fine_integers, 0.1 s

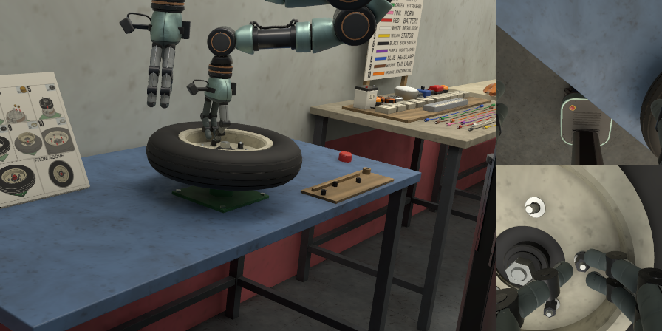R 545 -320 146, 0 0 -100, 49 -87 0, 10, tips 0 -14 145, 12 13 147, -12 13 146. L 638 90 314, 0 0 -100, 0 -100 0, 126, tips 0 75 145, 12 -74 147, -12 -74 147. Base. Camera 506 1303 528, -3 -96 -27, -100 1 9
54544,-31976,14607,30359,7988,9,1032,0,-1447,14512,1152,1264,14650,-1151,1326,14636,63769,9027,31429,-31402,-16,43,12610,0,7513,14545,1152,-7407,14654,-1151,-7407,14654,0,0,0

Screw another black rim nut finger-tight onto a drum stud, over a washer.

54381,-32165,14565,27403,15342,9,1032,0,-1469,14510,1152,1240,14662,-1152,1263,14634,63766,9021,31430,-31411,-17,45,12610,0,7516,14543,1152,-7410,14652,-1152,-7410,14652,3,11,-1
